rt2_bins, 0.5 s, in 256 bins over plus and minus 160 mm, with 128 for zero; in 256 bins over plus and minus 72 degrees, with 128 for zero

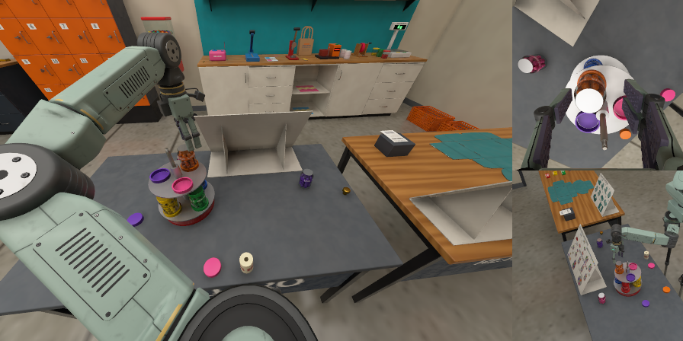R 750 164 1045, 0 0 -100, -83 -56 0, 68. Base. Camera 239 -9 1354, 73 -8 -68, -11 -99 0

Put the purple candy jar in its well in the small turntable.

0 129 42 109 128 128 123 109 128 128 128
